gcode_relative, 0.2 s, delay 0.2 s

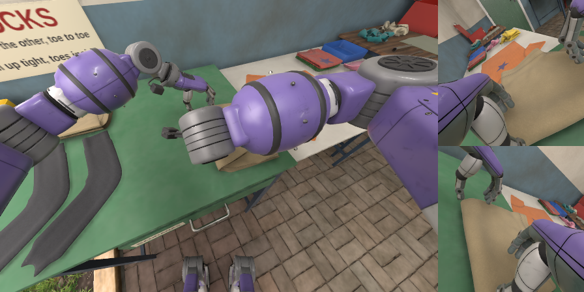R 429 -19 886, 8 -4 -100, 92 -39 10, 53, tips 15 13 125, 21 81 125, 4 81 125, -13 81 121. L 592 63 883, 4 -10 -99, -40 91 -11, 53, tips 14 -13 124, 22 -81 125, 4 -82 125, -13 -81 122. Base. Head 0 55. Camera 177 0 1235, 57 0 -82, 0 -100 0

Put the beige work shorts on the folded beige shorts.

T1 G91 G1 X-4.5 Y8.4 Z-6.3 A0.0 B-0.6 C-5.4 S53.6
T2 G91 G1 X-0.1 Y0.9 Z-4.7 A-0.3 B-0.2 C-0.3 S53.5
